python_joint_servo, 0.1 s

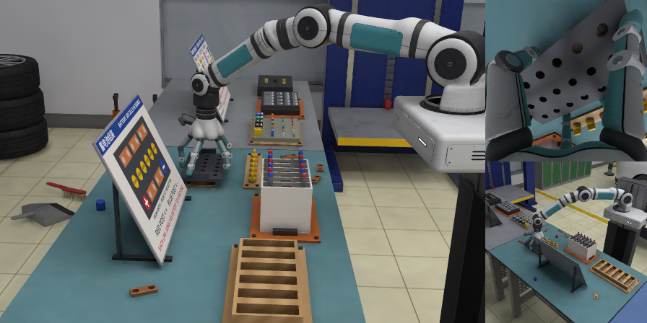R joints 38 77 47 0 56 147, 624 -436 36, 0 0 -100, -100 8 0, 131, tips 0 -71 147, 105 -37 135, 42 61 147, -43 61 147, -111 -38 130. Torso joints 774. Base. Camera 587 1311 684, -4 -94 -34, -100 4 1
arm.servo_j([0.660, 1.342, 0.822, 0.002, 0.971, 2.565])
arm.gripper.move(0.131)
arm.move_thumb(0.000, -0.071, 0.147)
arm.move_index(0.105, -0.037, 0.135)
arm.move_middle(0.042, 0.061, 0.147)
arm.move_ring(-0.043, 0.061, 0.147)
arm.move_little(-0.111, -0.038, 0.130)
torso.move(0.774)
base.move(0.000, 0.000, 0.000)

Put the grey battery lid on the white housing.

arm.servo_j([0.661, 1.315, 0.838, 0.002, 0.986, 2.564])
arm.gripper.move(0.115)
arm.move_thumb(0.000, -0.043, 0.145)
arm.move_index(0.100, -0.033, 0.139)
arm.move_middle(0.026, 0.033, 0.146)
arm.move_ring(-0.026, 0.037, 0.147)
arm.move_little(-0.106, -0.034, 0.135)
